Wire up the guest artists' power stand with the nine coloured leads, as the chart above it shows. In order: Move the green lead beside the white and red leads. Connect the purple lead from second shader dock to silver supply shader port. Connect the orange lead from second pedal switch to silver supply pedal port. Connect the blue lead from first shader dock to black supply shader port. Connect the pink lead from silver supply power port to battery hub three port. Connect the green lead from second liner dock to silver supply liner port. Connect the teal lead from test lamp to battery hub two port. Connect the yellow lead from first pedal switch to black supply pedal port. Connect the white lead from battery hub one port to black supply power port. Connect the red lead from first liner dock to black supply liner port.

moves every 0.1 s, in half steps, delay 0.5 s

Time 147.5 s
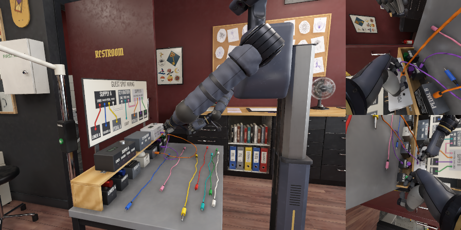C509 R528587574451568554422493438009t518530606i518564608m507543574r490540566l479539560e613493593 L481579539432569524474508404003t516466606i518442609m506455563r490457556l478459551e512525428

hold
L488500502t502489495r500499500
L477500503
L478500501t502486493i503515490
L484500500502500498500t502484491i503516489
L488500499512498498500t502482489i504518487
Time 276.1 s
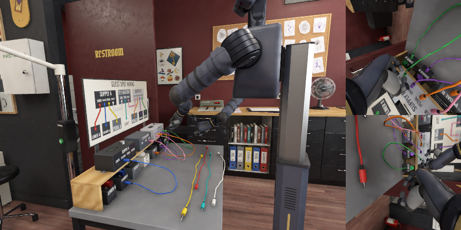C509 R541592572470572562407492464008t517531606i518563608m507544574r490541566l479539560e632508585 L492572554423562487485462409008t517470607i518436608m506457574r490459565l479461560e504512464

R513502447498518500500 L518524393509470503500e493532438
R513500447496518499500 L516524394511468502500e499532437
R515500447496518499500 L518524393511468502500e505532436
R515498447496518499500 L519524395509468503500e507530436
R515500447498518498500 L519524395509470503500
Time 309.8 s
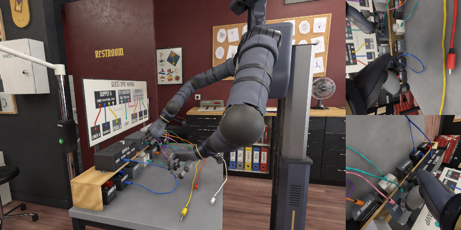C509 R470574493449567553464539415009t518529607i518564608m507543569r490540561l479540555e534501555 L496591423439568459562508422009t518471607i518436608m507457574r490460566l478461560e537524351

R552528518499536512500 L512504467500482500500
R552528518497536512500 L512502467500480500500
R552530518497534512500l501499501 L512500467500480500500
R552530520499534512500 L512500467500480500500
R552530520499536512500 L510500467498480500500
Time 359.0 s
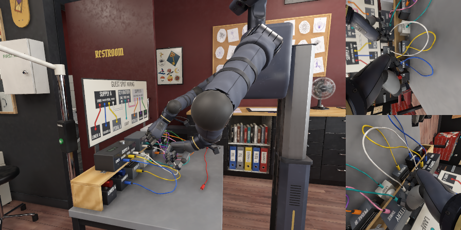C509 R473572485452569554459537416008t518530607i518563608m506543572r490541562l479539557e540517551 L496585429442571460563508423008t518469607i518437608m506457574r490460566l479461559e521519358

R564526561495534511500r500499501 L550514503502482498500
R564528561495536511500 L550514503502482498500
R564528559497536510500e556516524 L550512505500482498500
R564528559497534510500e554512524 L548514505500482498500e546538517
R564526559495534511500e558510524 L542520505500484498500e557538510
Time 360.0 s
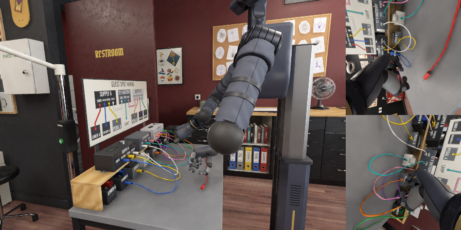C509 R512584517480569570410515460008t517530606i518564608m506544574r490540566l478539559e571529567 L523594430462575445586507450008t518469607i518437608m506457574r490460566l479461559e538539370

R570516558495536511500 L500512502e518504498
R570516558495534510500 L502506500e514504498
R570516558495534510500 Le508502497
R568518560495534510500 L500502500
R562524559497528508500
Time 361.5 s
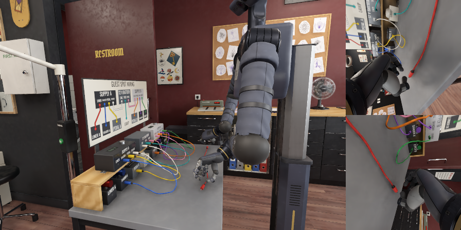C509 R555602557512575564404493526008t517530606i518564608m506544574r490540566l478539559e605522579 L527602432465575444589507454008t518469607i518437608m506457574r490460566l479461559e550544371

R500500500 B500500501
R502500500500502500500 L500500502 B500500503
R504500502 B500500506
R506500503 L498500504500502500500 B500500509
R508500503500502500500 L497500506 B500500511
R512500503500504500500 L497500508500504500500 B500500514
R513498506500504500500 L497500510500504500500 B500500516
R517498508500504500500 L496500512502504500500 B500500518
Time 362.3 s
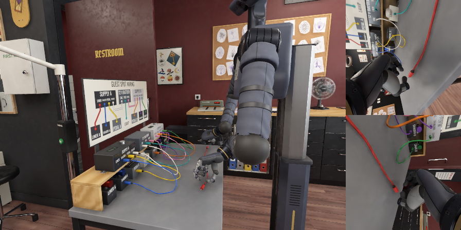C509 R554602557512576564404493526008t517530606i518564608m506544574r490540566l478539559e604522579 L527602432466575444589507455008t518469607i518437608m506457574r490460566l479461559e551544371

R521500511500506500500 L496500516502506500500 B500500520
R522500512500508500500e503492505 L495500517500508500500 B500500521
R524500511500508500500 L494500519500508500500 B500500522
R526500511500508500500 L494500519500508500500 B500500523
R530500515500508500500 L494500519500508500500 B500500524
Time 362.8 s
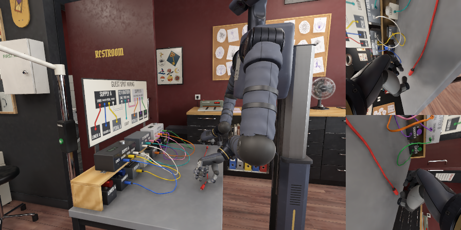C509 R552602555511576565403493524008t517530606i518564608m506544574r490540566l478539559e599521580 L527602430467575443590507456008t518469607i518437608m506457574r490460566l479461559e555544369

R529500515500508500500 L495500521500508500500 B500500524
R529500516500508500500 L494500523500508500500 B500500523
R531500515501510498500 L494500523500510500500 B500500522
R531500515501510498500 L491498522500510500500 B500500521
R529500515500508500500 L492498520500508500500 B500500520
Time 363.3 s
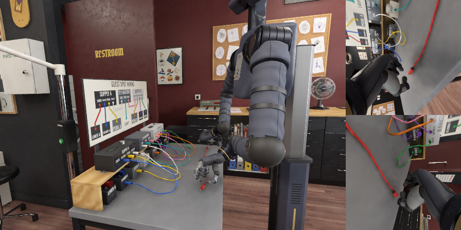C509 R551602555509576565403493523008t517530606i518564608m506544574r490540566l478539559e591519581 L528602429467575443590507458008t518469607i518437608m506457574r490460566l479461559e560545368

R527500513502508501500 L493500521500508500500 B500500518
R526500511502508501500 L495500520500508500500 B500500516
R524500511500508500500 L496500518500508500500e487500506 B500500514
R521500512500506500500 L494500515500506500500 B500500512
R518500509500506500500 L495500513502504501500 B500500509
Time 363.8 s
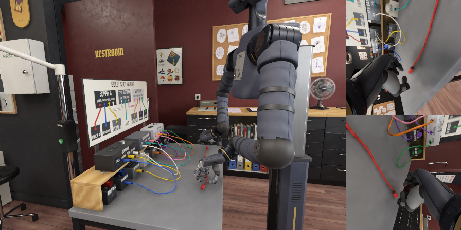C509 R551602555510576565403493523008t517530606i518564608m506544574r490540566l478539559e584517581 L528601429467575442590507458008t518469607i518437608m506457574r490460566l479461559e566545368

R516500508 L496500511502504501500 B500500506
R515500506500504500500 L498500510500504500500
R511500505 L499500508500504500500
R507500503500502500500 L498500506
hold
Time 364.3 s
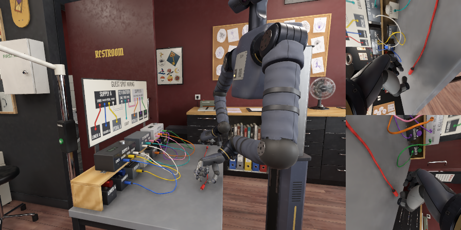C509 R552602555510575565403493524008t517530606i518564608m506544574r490540566l478539559e580516581 L528602430467575443590507457008t518469607i518437608m506457574r490460566l479461559e568546368

R502500501 L499500502
hold
R502500501
hold
hold
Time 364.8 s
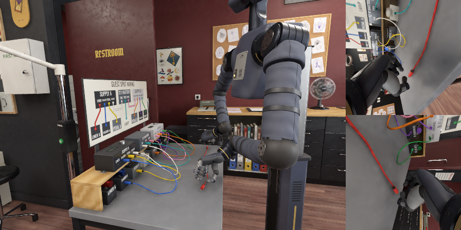C509 R554602556512575565404493526008t517530606i518564608m506544574r490540566l478539559e580516581 L527602431465575444589507455008t518469607i518437608m506457574r490460566l479461559e567546369

R500502500 L500502500
R501510498 L500510500
R501520498 L499520502
R501528498 L499528502
R500530500500502500500 L499532502
R500526500 L499528502
R500518500 L499518502
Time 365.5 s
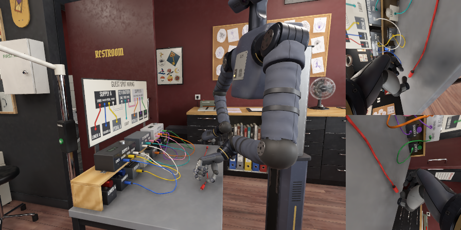C509 R555603556512575565404493526008t517530606i518564608m506544574r490540566l478539559e581516581 L527603432465575444589507455008t518469607i518437608m506457574r490460566l479461559e568546369

L500508500
R500504500
Rt502500502
Rt502504501i501495500 Lt502496501i501505500
hold
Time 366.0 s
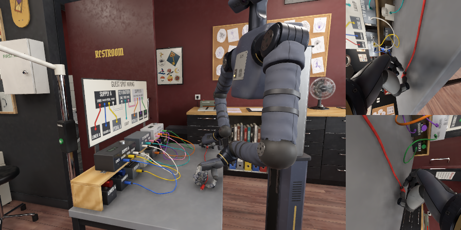C509 R555609556512575565404493527008t516531605i518564608m506544574r490540566l478539559e581520578 L527609432465575444589507455008t516469606i518437608m506457574r490460566l479461559e568547372

Ri501495500 L499506497i501506500
Ri500495500 Lt501498500
Rt501502501 Lt501498500
Lt501500500
Rt502502499i501496498 Lt502494496i502509495m500500499r500500499l500500499
Rt503510493i503487492m500500498r500501498l501500498 Lt503486492i503516490m500500497r500500497l500500497
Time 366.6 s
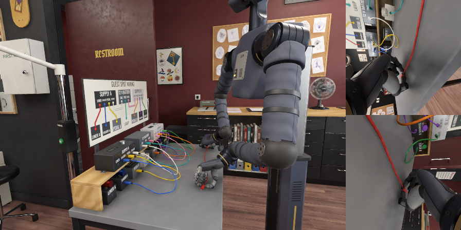C509 R555609556512575565404493527004t516534606i518561608m506544574r490540566l478539559e581520578 L527609432465575444589508455003t516466606i518439608m506457574r490460566l479461559e568547372

Rt503518488i504481487m500500497r500500497 Lt503482488i504520487
Rt503518489m500500497r500500497l501501497 Lt503483489i503519488m500500497r500500497l501499497
R503506497i502481489m500500497r500500497 Lt503483490i503519489m500500497r500500497
Rt503517490i503482489m500500497r500500497l501500498 Li503518489m500500497l501499498
Rt503516490i503482489m500500497r500500497l500500498 Lt503485491i503517490m500500497r500500497l500500498
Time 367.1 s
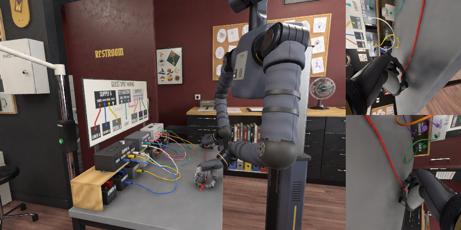C509 R554609556512575565404492527001t517536606i519559608m506544574r490540566l478539559e581520578 L526609432465575444589508455000t517464605i519441607m506457573r490460565l479461559e568547371

Rt503515491i503483490m500500497r500500497l500500498 Lm500500497l500500498
Ri503484491m500500497l500500498 Lt503486492i503516491m500500497r500499497l500500498
R503500499t503514492m500500497r500501497l500501498 L503502497t503487493i503515492m500500497l500499498
R503494497t502513493i502485492m500500497l500501498 L505494498m500499498r500499498
R498482488501496498500m500501498 L502482496498504499500t502488493i503514492m500499498r500499499l500499499
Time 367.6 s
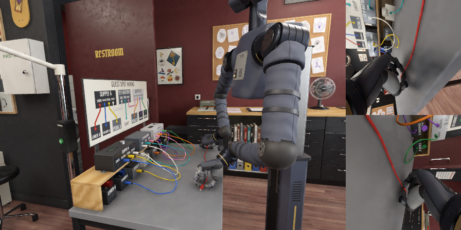C509 R554609556512575565404492527000t516536606i518559607m506544569r490540561l479540555e581520578 L526609432465575444589508455000t517464606i519441608m506457568r490460561l479459554e568547371

R490468472503490499500t502509495i501490494m500501498r499501499l500501499 L491470494498510499500t501489494i502512493m500499499r500499499
R476462447503480497500t501504497i500494496r499501499l500501499 L477468487497520501500t501494496i502507496m500499499r500499499e473476461
R461462426506472496500t501503498i500495497r499501499 L462470478497528501500t500496497i501505497r500499499l500500499
R449464412506466496500r500502499 L450470473497534501500
R448466410506464496500i501496498e465528475 L447472470497536501500t500496498
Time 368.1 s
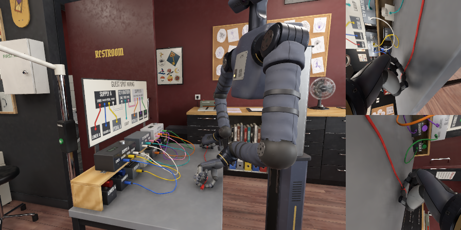C509 R555608555512575565404493526000t517536606i519558608m506544564r491541557l479541552e581520579 L527607432465575444588507454001t518465606i518442608m506456563r490458557l478458551e569547370

R449464412506464496500e461526473 L449472471497536501500t501494497i501505497
R449464412506464496500t501506498i501495498e462524472 L449472471498536504500t501493497i501507497
R449466412504462495500e461524469 L447472470498536504500t501492496i502508496
R449466412504462495500e458522470 L447472470497536501500t501490495i502509495
R449464412506464496500i501494497e455520467 L446476467497536501500t501489494i502510494
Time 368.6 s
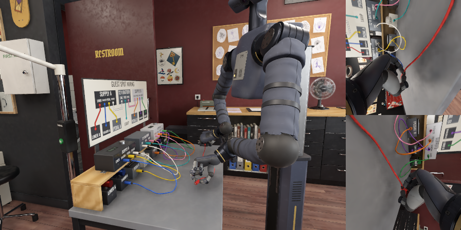C509 R545598539499573569400495503002t517535606i518557608m506545562r490543556l478542551e576525574 L518600428453574452576506435002t517465606i518443608m506455562r490457556l478458550e560538356

R449464412506464496500t500505497i501495497e452516463 L445482465497536501500
R451466413506464496500e450514463 L447488461497536501500t502488494i502511494
R452468411504464495500 L447490461499536502500
R450468411504464495500t501507497i501493497 L445490460499538502500
R450470411504464495500t501506497i501494497 L444490462497538501500t502490495i498510494
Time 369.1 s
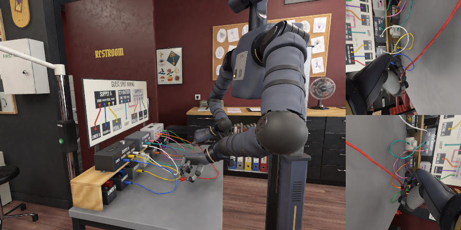C509 R529588513476569568406501467001t518535606i519557608m506545562r490543555l478542551e565531566 L502592420436571470547506412002t517465606i519443608m506455562r490457556l478458550e553521341

R450470411504464495500t501507497i501493497e442500457 L443490464497536501500t502491496
R450470411504462495500t501508496i501493496e438494455 L444492467499536502500
R449470412506462496500t501509496i502492496e440490456 L443496475497536501500t502492496i500510495
R451470413506464496500t501509495i502491495e443486455 L443508486496536500500i500509495
R452470411504464495500t501510495e443482453 L440512499497534501500t502492496i500508495
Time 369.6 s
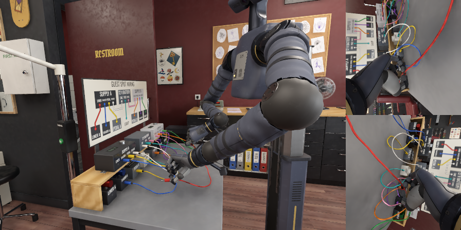C509 R517580491459567562420507440001t517535606i519557608m506545562r490543555l478542551e551534554 L488589411429569489519504402000t517464605i523443608m506455562r490457556l478458550e552507332

R449472412504464495500e443478455 L441520506497528501500t502493496
R443474416504464495500e444472458 L438520514499520502500t501494497i500506496
R436478424504466495500t501509495 L438518516t501496498i500504498l501500501
R427488436502472494500 L439518516500502500500i501503498m500501502r500500501
R413500448502482496500 L439520516r500500502l501501502
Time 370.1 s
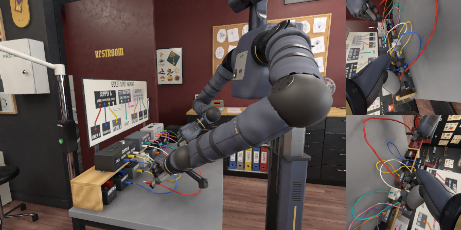C509 R501571464442566548448514416001t517535606i519557608m506545562r490543555l478542551e535532542 L471589405428569513483501401001t517465607i519443609m506455562r490457556l478458550e553513335

R412506462501490498500 L442516515
R420510478498496499500 L449514514l500500501
R438508492e483484489 L461508510i500504498
R462506502 L477506508t500495498r499500499
R481504505t501507496i501492496 L488500504m500500499l500500499
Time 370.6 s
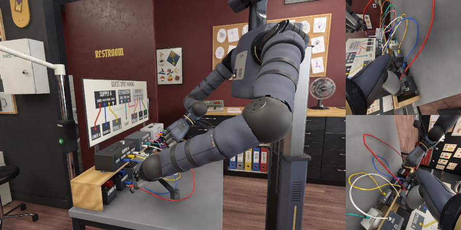C509 R485567446434567534471519406001t517535606i519557608m506545562r490543555l478542551e522524530 L457594409429568519474500403002t518466607i519443608m506455564r490457556l478458551e543521348

Rt501505497i500495497 L497500501
Rt501504498i500496498m500500501r500500501
Rl500500501
Rr500499501
Rm500500501
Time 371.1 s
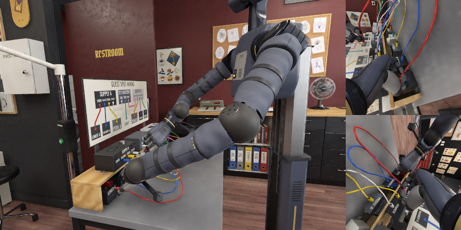C509 R469569442433567532474519405001t517535606i519557608m506545562r490543555l478542551e518521527 L446597412429568519474500403001t518465607i518443608m506456564r490457557l478459552e536523357

hold
L500502500499502497500
L500508500499502493500
L497518501496504488500
L497526501494506483500
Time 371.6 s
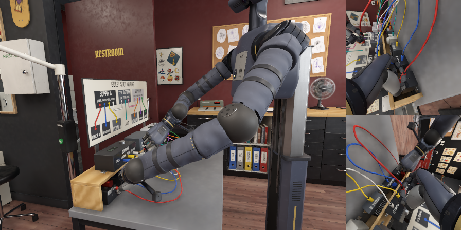C509 R468569442433567532474519405002t517535606i518557608m506545564r490542557l478542551e518521527 L446597412429568519474500403001t517465607i518443608m506456563r489457557l478459551e536523357

L496526500495504481500
L497522501495502485500
L495512502497502490500t500492496i501507497m500500501l501500501
L490504503t501488493i502511494
L488500504m500499500l501500500
L490500504498500499500t502487493i503512493m500499499l500500499
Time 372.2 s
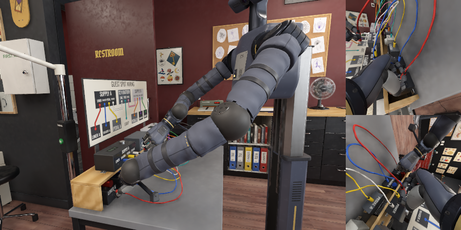C509 R468569442433567532474519405002t517535606i518557608m506545564r490542557l478542551e518521527 L446601412437576519471500404001t517465607i518443608m506456563r489457557l478459551e530522364

L490498503r500499499
Lt501485492i501514492
Lt502482490i496513491
Lt502480488i498516489
Lt504478485i504520486l500499500
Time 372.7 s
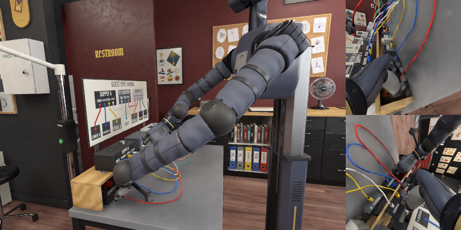C509 R468569442433567532474519405002t517535606i518557608m506545564r490542557l478542551e518521527 L444604412442580518470500405001t518465606i521443609m506455564r489457557l478459552e526522370

Lt504475482i505522483
L492496503t504474481i505522482
L485494505
L483494506494500504500i505522483
L487496505481500505500
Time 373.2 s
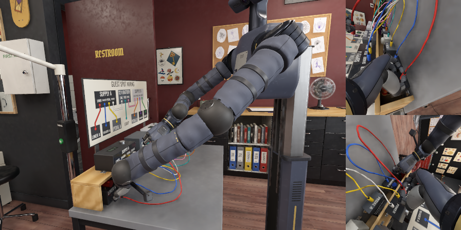C509 R468569442433567532474519405002t517535606i518557608m506545564r490542557l478542551e518521527 L443604412443580518470500405001t517465607i519443609m506455563r490457556l478459551e526522370

L490496503473500508500
L490496503470498509500
hold
L489496500509500499500
L488498497528500494500
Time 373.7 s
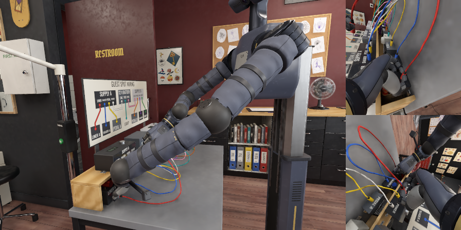C509 R469569442433567532474519405002t517535606i518557608m506545564r490542557l478542551e518521527 L442604413442580516469497405001t519466608i519444608m506455563r490457556l478458551e525521371

L488498497533498492500
hold
L488498502494500504500
L488498504474500511500t501474479i505521485
Rt499504498 L490496504467498512500
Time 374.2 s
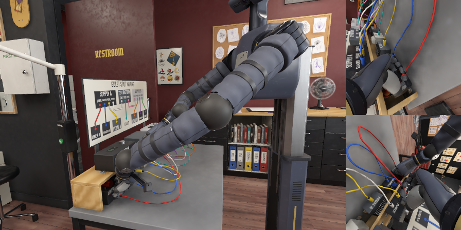C509 R469569442433567532474519405002t517535606i518557608m506545564r490542557l478542551e518521527 L442604413440580508469487406001t519465608i519444608m506455563r490457556l478458551e524520370

L488496502481498510500
L487496499508500501500
L487496499528500496500
L487496499535500495500
L487498501522498500500
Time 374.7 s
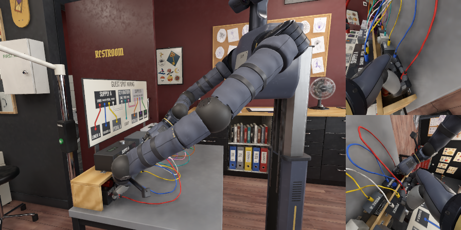C509 R469569442433567532474519405002t517535606i518557608m506545564r490542557l478542551e518521527 L442604413439579505470483406001t520465607i519444608m506455563r490457556l478458551e524519368

L486498503494498509500
L488498504475500514500
L490498503468500515500
L492496503476500512500
L490496503489500506500
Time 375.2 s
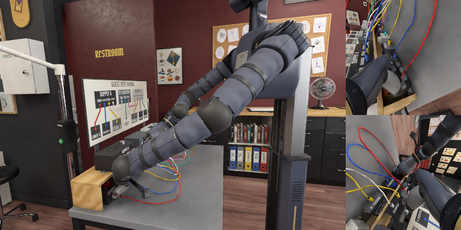C509 R469569442433567532474519405001t516535606i518557609m506545564r490542557l478542551e518521527 L441603413441578518469499405001t520465607i518443608m506455563r490457556l478458551e525522373

L490498503497500503500
L491496501
hold
hold
L496498500t499486491i503512493
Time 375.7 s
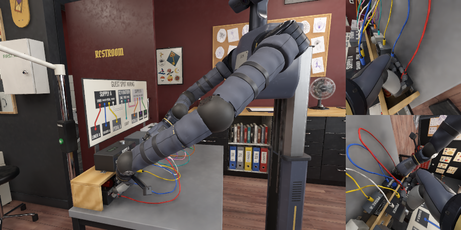C509 R469569442433567532474519405001t516535606i518557609m506545564r490542557l478542551e518521527 L440603413433574504470478407001t520465607i518443608m506455563r490457556l478458551e525519367

L497498501t500499500i500501500
L500498500t500502500i500499500
L502498501t500503500i499497500
L506492500t500504500i499496500
L513484499t499504500i499495500m500501503r500501502l500501501
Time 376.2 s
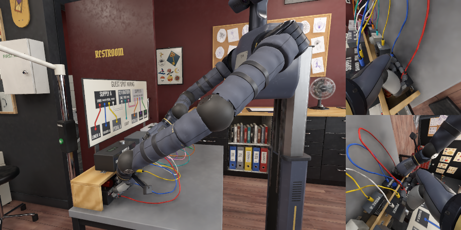C509 R469569442433567532474519405001t516535606i518557609m506545564r490542557l478542551e518521527 L440603413433574503470477407001t520465607i518443608m506455563r490457556l478458551e525519367

L528478494t499502500m500501506r500502506l501502505
L543474489t498500499m500502507r500501504l501501503
L561476482504502502500m500500506r500503504l501501505
L570478477506504502500t499499499m500500505r500502504l501501504
L574478472510506502500m500500502
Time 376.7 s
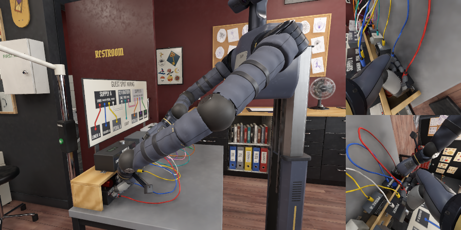C509 R468569442433567532474519405001t516535606i518557609m506545564r490542557l478542551e518521527 L442602413433574503470477407008t520470607i518439608m506455564r490457557l478458551e526517363

L571474473512506503500m500500502
R497500497 L570472472516498504500r500500502l500500501
R492500488t501503499i501495497 L566470471520490504500
R478500463 L561470467522480505500
R464502436 L552472463520472504500
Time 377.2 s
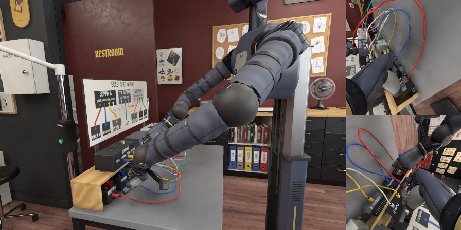C509 R468569442433567532474519405001t516535606i518557609m506545564r490542557l478542551e518521527 L459595408432572509468481407008t518469606i518437608m506457573r490460564l479461558e535511346

R452504427t501504498 L533482451516466502500
R447506433t501506498i501494497 L511492435513462501500
R446506457t501507497i501493496m500500499 L496498429509458499500
R451508478r500501499 L491500427504454500500
R461506490t501508496i502491495 L489500426503456499500
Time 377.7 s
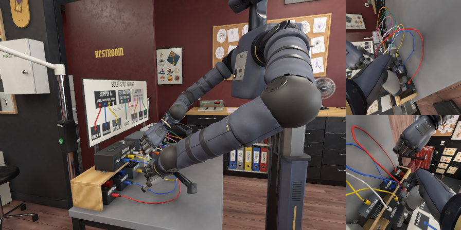C509 R464569435433567532474519405002t517535606i518557608m506545564r490542557l478542551e517520519 L474587400428568510481495402008t518469606i518437608m506457574r490460566l478461559e555509332

R472504495t501509495i502491494 L489500426504458502500
R486502497t501508496i501492495l500500499 L490500440506468502500
Rt501505498i501495497 L494500457507478503500
R500500500t501504498l501500500 L496498477
hold
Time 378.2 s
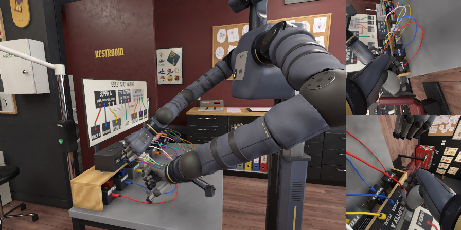C509 R451571424433567533473520406001t517535606i518557608m506545563r490543556l478542551e515518505 L474586381428569487519502402008t518469606i518437608m506457574r490460566l478461559e566507327

Rm500500501r500499501 L499500502499498502500
hold
L500500500500500500500
hold
hold
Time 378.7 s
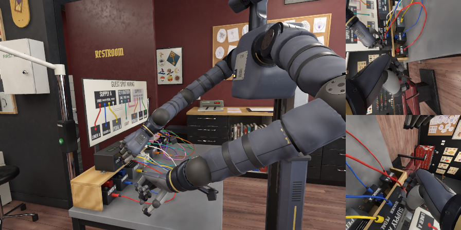C509 R449572423433567532474519405002t517535606i519557608m506545563r490543556l478542551e515517504 L473586370430568478536507407008t518469606i518437608m506457574r490460566l478461559e572510327

hold
hold
L501500503
hold
hold
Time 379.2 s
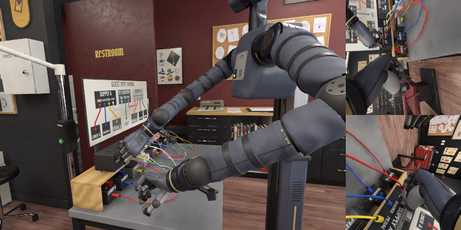C509 R449572424433567532474519405002t517535606i519557608m506545564r490542557l478542551e515517504 L472586370430568478537507407008t518469606i518437608m506457574r490460566l478461559e573510327

hold
R499506502500500496500
R499512502497502490500
R497520501495504485500e498492495
R497526503495504481500
R496524505494504483500
R496518505495504487500t501506498i501494497
R491510505t501509496i501491495l500500501
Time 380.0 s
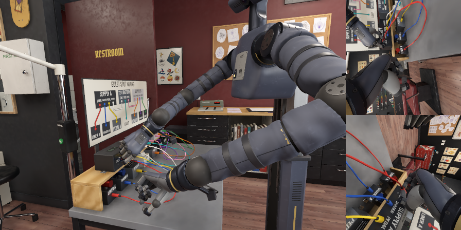C509 R449573424435569532474519405002t517535606i519557608m506545564r490542557l478542551e515517503 L473586371430568478537507407008t518469606i518437608m506457574r490460566l478461559e572510327

R488502504499500497500t502512494i502489493
R488498504m500500499r499501499l500500499 L500498500
R490498503i502488493l500500499
Rt501514493i502487492
Rt501516491i503485491
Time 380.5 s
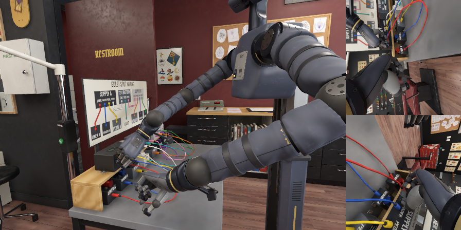C509 R448579424446578531473519406001t517535606i519557608m506545564r490542557l478542551e514516501 L473586371430568478537507407008t518469606i518437608m506457574r490460566l478461559e573510327

R494500504t501519489i504483489
Rt501521487i504481487
R494500504t502524484i505478484
R488500508t502525483i505477483
R483500510503500499500
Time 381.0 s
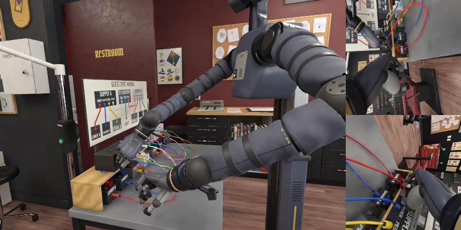C509 R446579425446579531474519405001t518535607i519557608m506545563r490543556l478542551e514516501 L473586370430568478537507407008t518469606i518437608m506457574r490460566l478461559e572510327

R483500510514500497500
R488502508526500495500
R489502506531502493500
R489502506527502492500
R488500508505500498500
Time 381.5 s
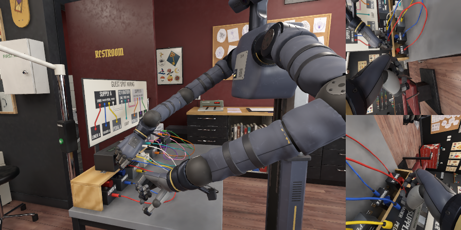C509 R446579425446579530474519405001t518535607i519557608m506545563r490543556l478542551e514515500 L473586370430568478537507407008t518469606i518437608m506457574r490460566l478461559e572510327

R489500511483500506500
R488500513470500509500
R488500513470500509500
R487500510494502504500
R486502507520502498500
